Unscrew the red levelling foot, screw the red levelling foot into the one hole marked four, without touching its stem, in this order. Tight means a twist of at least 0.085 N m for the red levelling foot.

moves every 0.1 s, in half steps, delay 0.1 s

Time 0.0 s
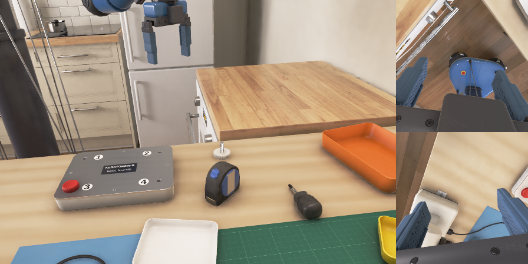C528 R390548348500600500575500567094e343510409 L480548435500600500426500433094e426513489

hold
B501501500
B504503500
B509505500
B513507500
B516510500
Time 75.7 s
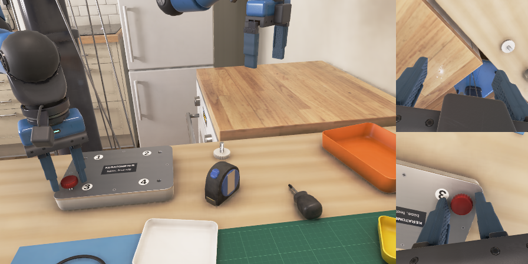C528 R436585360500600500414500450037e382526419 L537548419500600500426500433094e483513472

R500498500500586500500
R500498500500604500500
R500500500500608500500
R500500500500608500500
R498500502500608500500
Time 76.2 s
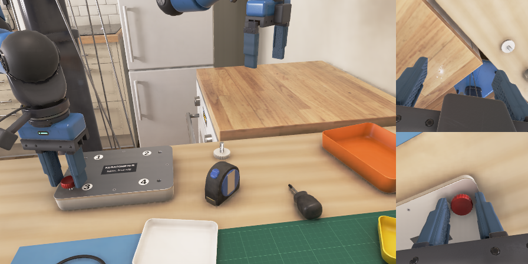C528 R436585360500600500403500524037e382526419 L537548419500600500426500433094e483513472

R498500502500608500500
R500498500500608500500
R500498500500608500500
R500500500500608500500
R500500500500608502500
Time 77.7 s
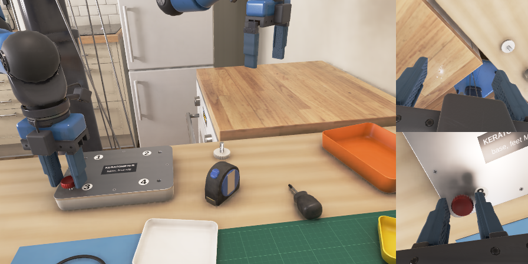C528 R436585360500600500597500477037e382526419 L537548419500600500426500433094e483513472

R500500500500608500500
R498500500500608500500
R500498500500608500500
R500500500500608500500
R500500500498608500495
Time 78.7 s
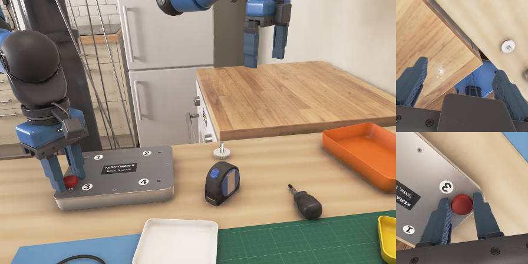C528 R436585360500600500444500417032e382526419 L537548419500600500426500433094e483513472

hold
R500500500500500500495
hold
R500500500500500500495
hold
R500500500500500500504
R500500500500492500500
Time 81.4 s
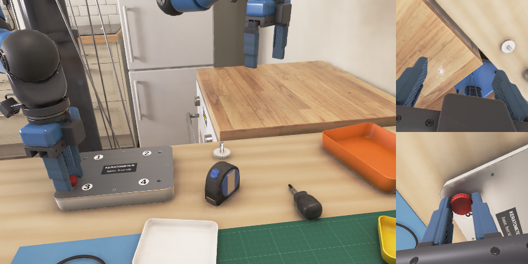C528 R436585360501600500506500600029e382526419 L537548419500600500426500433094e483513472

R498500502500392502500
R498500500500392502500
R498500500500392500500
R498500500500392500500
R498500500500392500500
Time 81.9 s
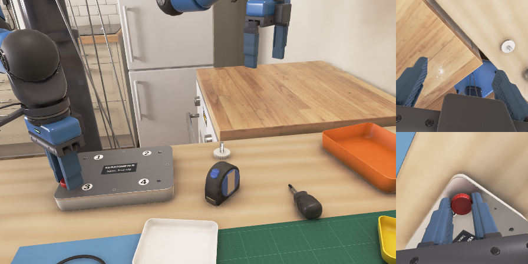C528 R436585360500600500416500555029e382526419 L537548419500600500426500433094e483513472

R498500500500392500500
R498500500500394500500
R498500500500400500510
R500500500500438500508
R500500500500480500500
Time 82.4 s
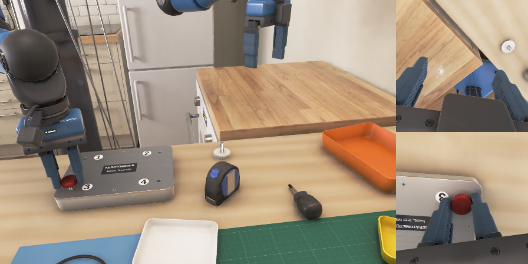C528 R436584360500600500409500457029e382526419 L537548419500600500426500433094e483513472

hold
hold
hold
hold
hold
R500498500500546500500
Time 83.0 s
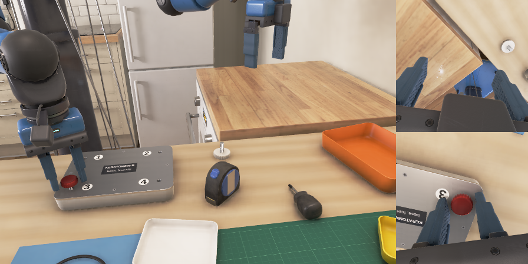C528 R436585360500600500414500450037e382526419 L537548419500600500426500433094e483513472

R500498500500592500500
R500500500500606500500
R498500500500608500500
R498500500500608500500
R500500500500608500500
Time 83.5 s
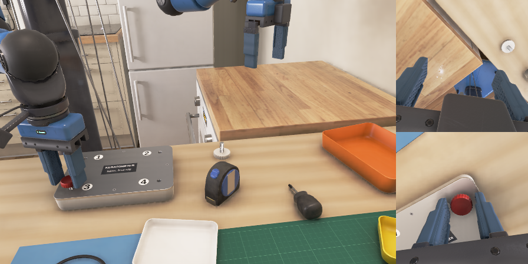C528 R436585360500600500406500534037e382526419 L537548419500600500426500433094e483513472

R500500502500608502500
R500498502500608502500
R500498500500608500500
R500500500500608500500
R500500500500606500500
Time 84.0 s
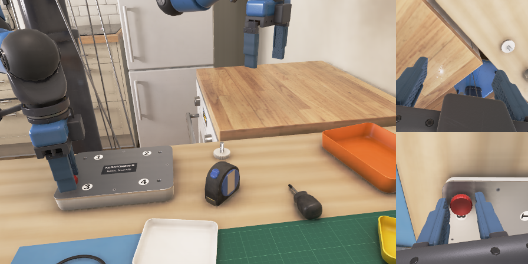C528 R436584360500600500482500598037e382526419 L537548419500600500426500433094e483513472

R500500500500606500500
R500500500500608500500
R500498500500608500500
R500498500500608500500
R500500500500608500500
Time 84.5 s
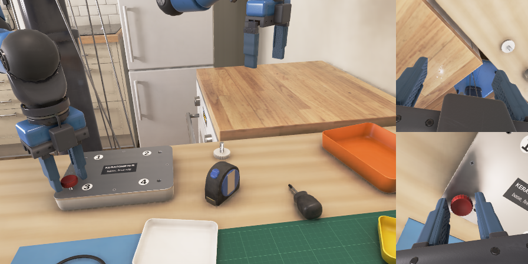C528 R436584360500600500576500565037e382526419 L537548419500600500426500433094e483513472

R498500500500608500500
R498500500500608500500
R500500500500608500500
R500500500500608500500
R500498500500608500500
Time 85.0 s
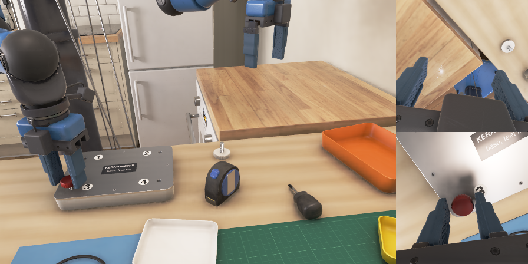C528 R436585360500600500594500467037e382526419 L537548419500600500426500433094e483513472

R500498500500608500500
R500500500498608500500
R500500500498608500500
R500500502500608500500
R500498502500608500495
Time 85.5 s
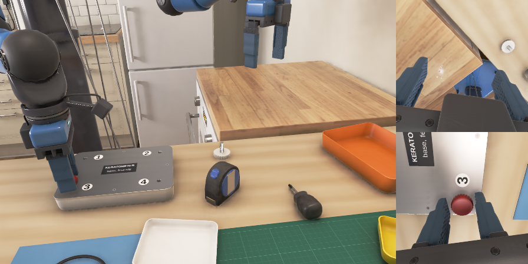C528 R436585360500600500519500402037e382526419 L537548419500600500426500433094e483513472

R498498500500608500500
R498500500500600500495
R500500500500560500495
R500500500500520500500
R500500500500504500495
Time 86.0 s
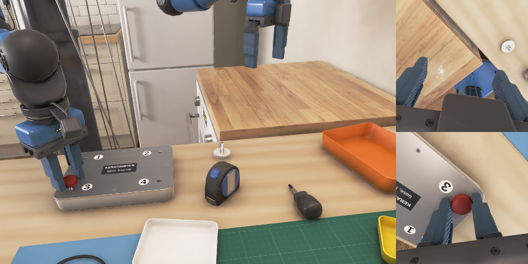C528 R436585360500600501443500418029e382526419 L537548419500600500426500433094e483513472

hold
R500500500500498500495
hold
R500500500500500500504
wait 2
R500500500500454500500
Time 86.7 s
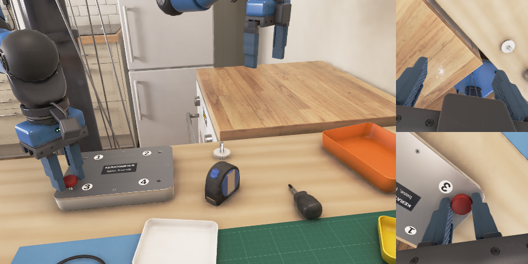C528 R436585360500600500443500418029e382526419 L537548419500600500426500433094e483513472

R500500500500406498500
R500500500500394498500
R500500502500394500500
R500498502500392500500
R500498502500392500500
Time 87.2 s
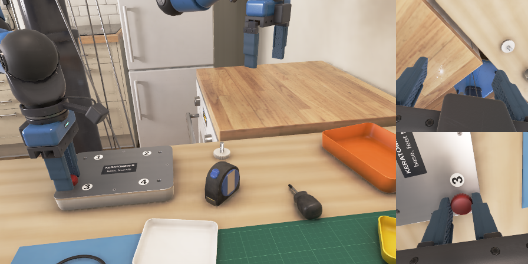C528 R436585360500600500516500401029e382526419 L537548419500600500426500433094e483513472

R500498502500392500500
R500498502500392500500
R501498504500392500500
R501498504500392500500
R499498504502392500500
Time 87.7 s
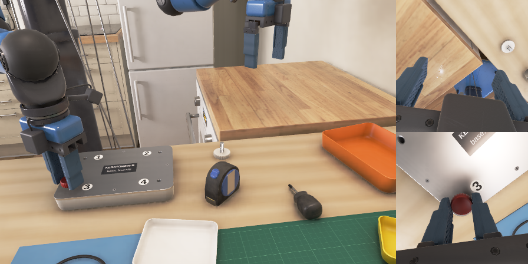C528 R436584360500600500593500464029e382526419 L537548418500600500426500433094e483513472

R499498504502392500500
R499498504500392500500
R499498504500392500500
R499498504500392502500
R497498505500392502500
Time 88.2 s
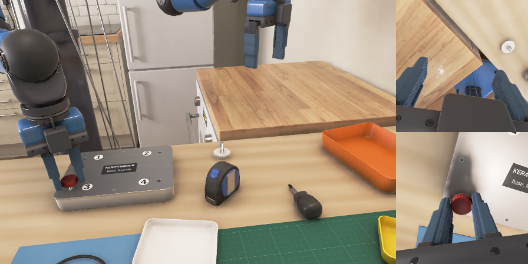C528 R436584360500600500578500563029e382526419 L537548418500600500426500433094e483513472

R496498503500392500500
R496498503500392502500
R496498503500392502500
R496498503500392500500
R496498501500392500500
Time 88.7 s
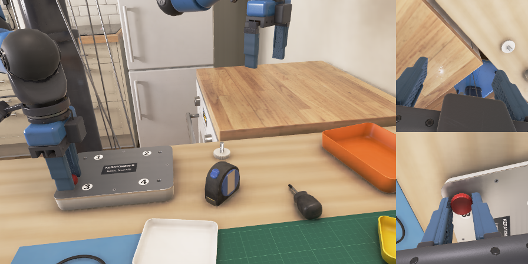C528 R436584360500600500484500599029e382526419 L537548419500600500426500433094e483513472

R496498501500394502500
R498498500500394502500
R498498500500392500500
R498498500500392500500
R498498500500392500500
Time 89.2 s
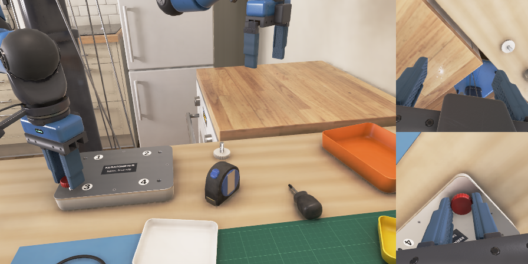C528 R436584360500600500407500536029e382526419 L537548419500600500426500433094e483513472

R498498500500392500500
R498498500500400500510
R500498500500438500508
hold
hold
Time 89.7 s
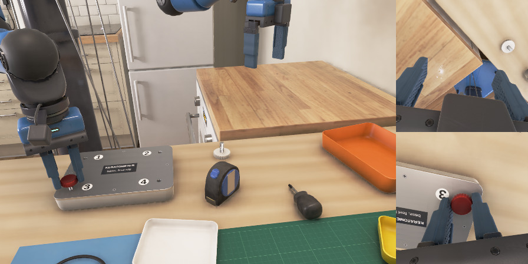C528 R436584360500600500413500450029e382526419 L537548419500600500426500433094e483513472

R500500500500500500500
hold
hold
hold
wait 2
R498500500500546500500
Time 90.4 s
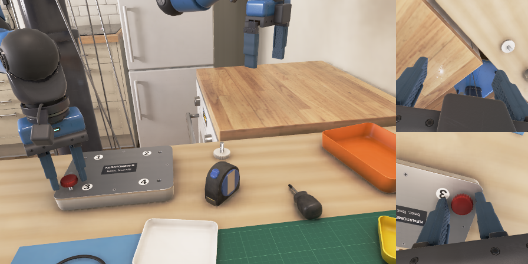C528 R436584360500600500414500449037e382526419 L537548419500600500426500433094e483513472

R498500500500592500500
R500498500500608500500
R500498500500608500500
R500500500500608500500
R500500500500608500500
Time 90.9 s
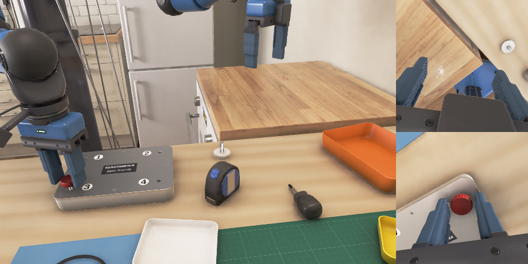C528 R436584360500600500406500534037e382526419 L537548419500600500426500433094e483513472

R500500500500608500500
R500500502500608500500
R498500502500606500500
R498498500500606500500
R500498500500608500500
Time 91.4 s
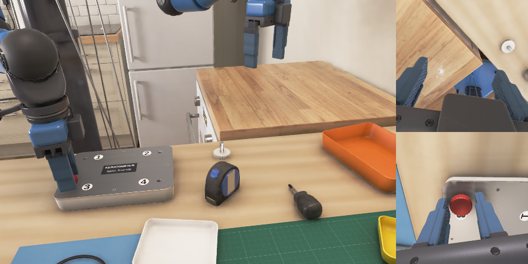C528 R436584360500600500482500598037e382526419 L537548419500600500426500433094e483513472

R500500500500608500500
R500500500500608500500
R500500500502608500500
R500498500502608500500
R500498500500608500500
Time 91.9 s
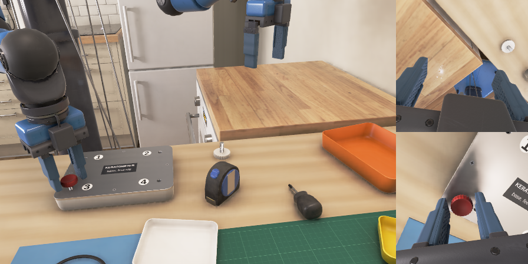C528 R436584360500600500576500565037e382526419 L537548419500600500426500433094e483513472

R500500500500608500500
R500500500500608500500
R500500500500608500500
R500500500500608500500
R498498500500608500500
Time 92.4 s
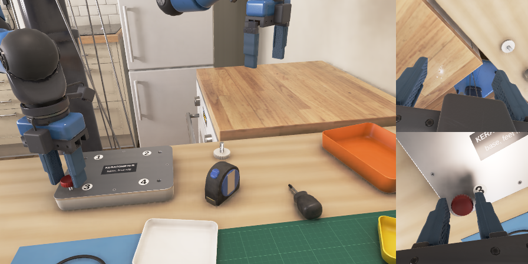C528 R436584360500600500594500467037e382526419 L537548419500600500426500433094e483513472

R498498500500606500500
R500500502500606500500
R500500502500608500500
R500500500500608500500
R500500500500608500495
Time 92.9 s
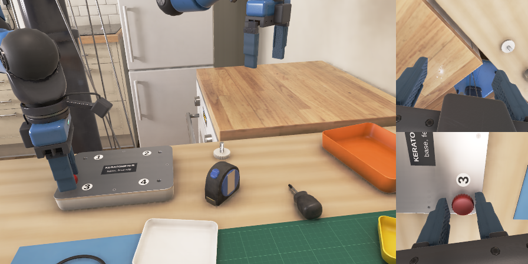C528 R436584360500600500519500402037e382526419 L537548419500600500426500433094e483513472

R500498500500608500500
R500498500500600500495
R500500500500562500500
R500500500500520500495
hold
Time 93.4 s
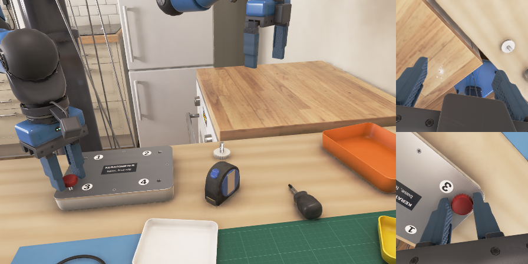C528 R436584360500600500443500418029e382526419 L537548419500600500426500433094e483513472

R500498500500500500495
hold
R500498500500500500495
hold
R500498500498498500504
hold
R500498500500500500500
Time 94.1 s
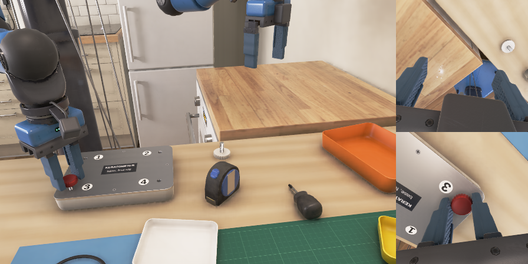C528 R436584360500600500443500418029e382526419 L537548419500600500426500433094e483513472

hold
R500498502500492500500
R500498502500454500500
R500498500500414500500
R500498502500396500500
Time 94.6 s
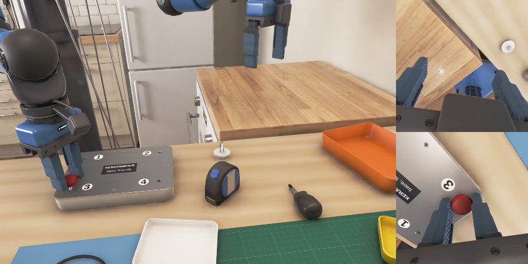C528 R436584360500600500465500406029e382526419 L537548418500600500426500433094e483513472

R500498502500392500500
R500498502500392500500
R500498502500392500500
R500498502500392500500
R500498502500392500500
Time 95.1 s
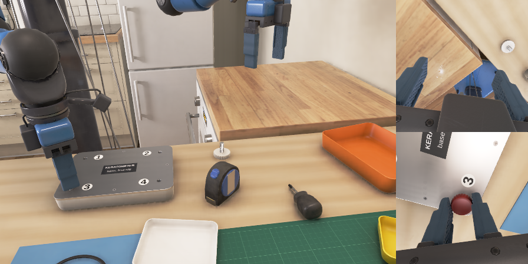C528 R436584360500600500563500422029e382526419 L537548418500600500426500433094e483513472

R500498502500392500500
R498498502500392500500
R498498502502392500500
R498498502502392500500
R498498502500392500500
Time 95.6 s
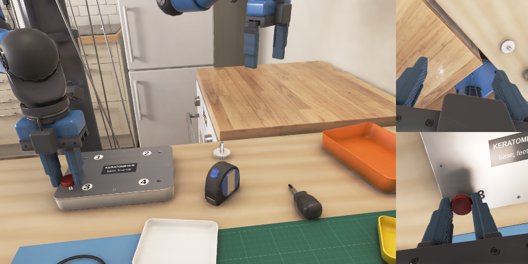C528 R436584360500600500599500515029e382526419 L537548418500600500426500433094e483513472

R498498502500392500500
R498498502500392500500
R498498502500392500500
R498498502500392500500
R498498502500392500500
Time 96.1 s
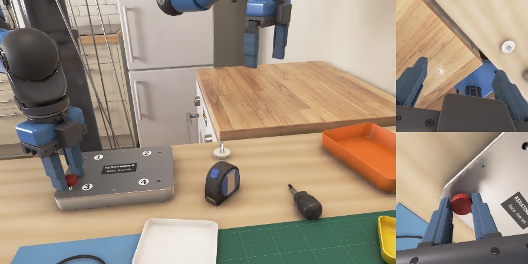C528 R436584360500600500536500593029e382526419 L537548418500600500426500433094e483513472

R498498502500392500500
R498498502500392500500
R498498502500392502500
R498498500500392502500
R498498500500392500500
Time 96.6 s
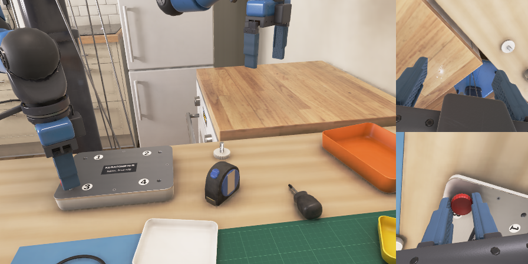C528 R436584360500600500437500578029e382526419 L537548418500600500426500433094e483513472

R498498500500392500500
R498498500500392500500
R498498500500392500500
R498498500500392500500
R498498500500400500510
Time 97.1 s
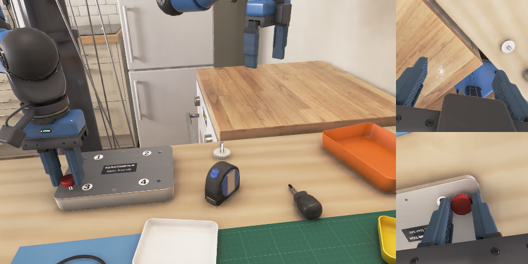C528 R436584360500600500401500485029e382526419 L537548419500600500426500433094e483513472

R500498500500440500508
R500498500500480500500
hold
hold
hold
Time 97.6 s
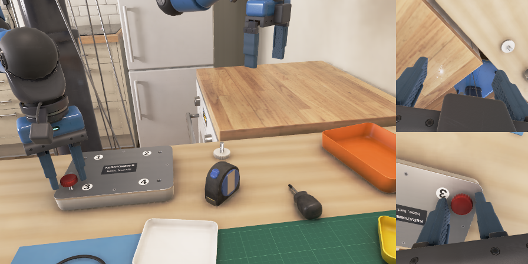C528 R436584360500600500414500449037e382526419 L537548419500600500426500433094e483513472

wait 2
R498500500500546500500
R498500500500592500500
R500500502500606500500
R500500502500608500500
R500500500500608500500
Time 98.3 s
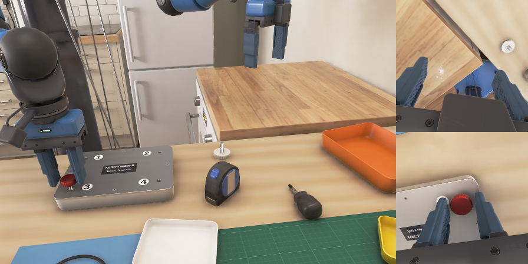C528 R436584360500600500400500503037e382526419 L537548419500600500426500433094e483513472

R500500500500608500500
R500500500500608500500
R500500500500608500500
R500498500500608500500
R500498500502608500500
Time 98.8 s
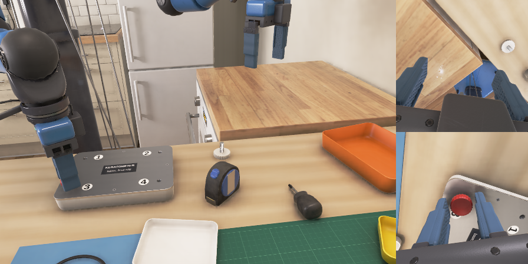C528 R436584360500600500453500588037e382526419 L537548419500600500426500433094e483513472

R500500500502608500500
R498500500500608500500
R498500500500608500500
R500500502500608500500
R500500500500608500500
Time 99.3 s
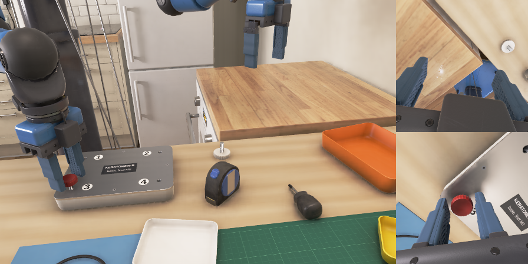C528 R436584360500600500552500585037e382526419 L537548419500600500426500433094e483513472

R500498500500606500500
R500498500500608500500
R500500500500608500500
R500500500500608500500
R500500500500608500500
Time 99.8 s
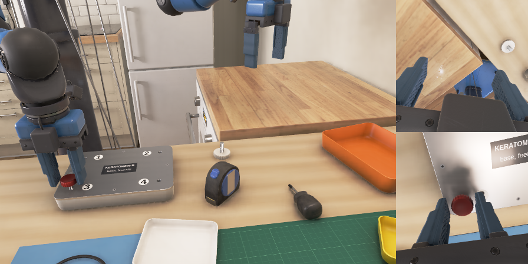C528 R436584360500600500600500497037e382526419 L537548419500600500426500433094e483513472

R500500500500608500500
R500500500500608500500
R500500500500606500500
R498500500500606500500
R498498502500608500500
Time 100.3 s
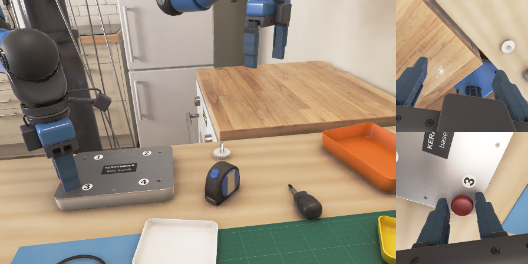C528 R436584360500600500548500412037e382526419 L537548419500600500426500433094e483513472

R500498502500608500495
R500500500498608500500
R500500500498600500495
R500500500500560500500
R500500500500520500500
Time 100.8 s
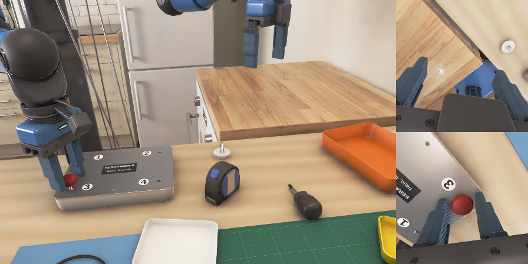C528 R436584360500600500450500413037e382526419 L537548419500600500426500433094e483513472

R500500500500504500495
hold
R500500502500500500495
hold
R500500500500498500495
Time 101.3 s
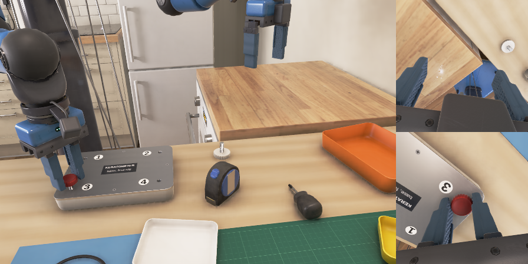C528 R436584360500600500442500418029e382526419 L537548419500600500426500433094e483513472

hold
R500500500500500500504
R500500500500492500500
R500500502500454500500
R500498502500414500500
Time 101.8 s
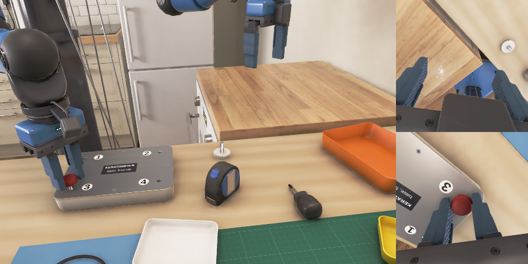C528 R436584360500600500445500417029e382526419 L537548419500600500426500433094e483513472

R500498502500396500500
R500498502500392500500
R500498502502392500500
R500498502502392500500
R500498502500392500500
